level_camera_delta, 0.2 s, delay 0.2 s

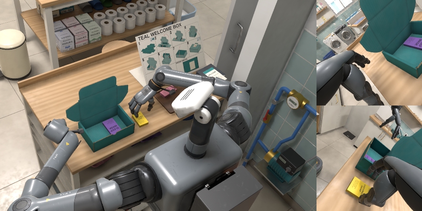R 59 1284 1156, -2 100 0, -85 -2 -53, 57, tips 17 10 124, 27 84 125, 6 84 125, -16 83 121. L -270 1233 930, 6 100 6, 32 3 -95, 96, tips 17 13 122, 29 -106 124, 6 -107 125, -18 -107 121. Base. Camera 1357, 8 73 68, 99 -10 0

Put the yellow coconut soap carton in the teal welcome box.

R500518500500500500502t500499500i500501500m500501500r500501500 L500500500t500500500i500500500m500500500r500500500
